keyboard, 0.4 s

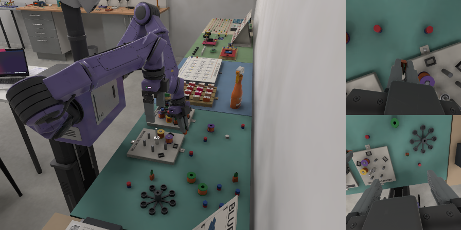R -61 423 710, 0 100 0, -26 0 -96, 94. L 47 658 936, 20 96 -21, -71 0 -70, 11. Base. Camera 732, 0 53 85, 100 1 0

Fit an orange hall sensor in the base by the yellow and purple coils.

L> a46 f15 w18 e1 x11
